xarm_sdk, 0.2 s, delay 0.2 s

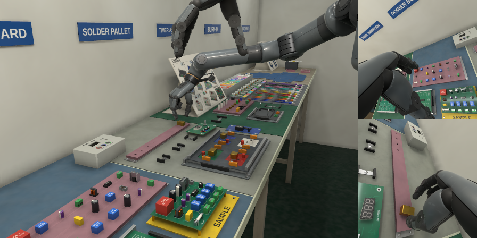R 603 -465 58, 0 0 -100, 86 51 0, 22, tips 17 20 123, 26 73 125, 6 43 75, -13 40 67. L 533 143 363, 0 0 -100, -100 0 0, 96, tips 17 13 122, 29 -106 123, 6 -107 125, -18 -107 121. Base. Camera 577 710 401, 3 -95 -30, -100 -3 -1
right.set_servo_cartesian([603.1, -464.8, 58.0, 179.8, 0.0, 120.4])
right.set_gripper_position(193)
right.move_thumb(16.9, 19.8, 123.4)
right.move_index(25.9, 72.9, 125.1)
right.move_middle(5.6, 43.4, 74.5)
right.move_ring(-13.1, 40.2, 66.7)
left.set_servo_cartesian([532.6, 142.6, 362.9, 180.0, 0.0, -90.0])
left.set_gripper_position(850)
left.move_thumb(16.9, 12.6, 122.0)
left.move_index(29.1, -106.0, 123.5)
left.move_middle(5.6, -106.9, 124.6)
left.move_ring(-18.0, -107.0, 121.0)
base.move(0.0, 0.0, 0.0)

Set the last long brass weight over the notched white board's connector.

right.set_servo_cartesian([603.8, -465.9, 49.1, 179.8, -0.1, 119.9])
right.set_gripper_position(147)
right.move_thumb(16.9, 24.8, 123.4)
right.move_index(25.9, 67.9, 125.1)
right.move_middle(5.6, 43.4, 74.6)
right.move_ring(-13.3, 40.2, 66.3)
left.set_servo_cartesian([532.9, 142.5, 362.7, 180.0, 0.0, -90.0])
